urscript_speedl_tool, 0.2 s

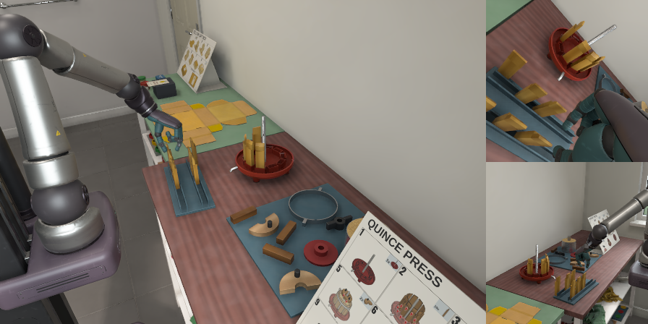R -265 568 1013, -4 97 -22, 95 10 28, 13, tips 15 27 124, 15 67 126, 6 44 74, -10 40 66, -22 39 59. Base. Camera 736, -3 53 85, 100 5 0

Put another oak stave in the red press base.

speedl(in_tool([-0.002, -0.003, 0.006, -0.03, 0.01, 0.04]), a=5)
rq_move(219)
set_thumb([0.000, 0.000, 0.000])
set_index([0.000, 0.000, 0.000])
set_middle([0.000, 0.000, 0.000])
set_ring([0.000, 0.000, 0.000])
set_little([0.000, 0.000, 0.000])
set_base([0.000, 0.000, 0.00])
